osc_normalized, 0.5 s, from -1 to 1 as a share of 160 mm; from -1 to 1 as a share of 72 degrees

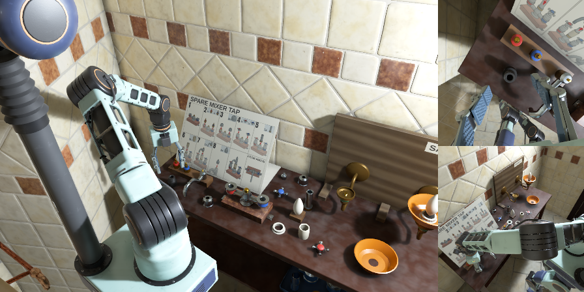R 401 400 105, 0 -1 -100, 84 -54 1, 80. Camera -255 -458 991, 59 53 -61, 64 -77 -6

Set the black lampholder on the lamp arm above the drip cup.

[-0.012, 0.032, -0.008, -0.007, 0.002, 0.007, -0.17]
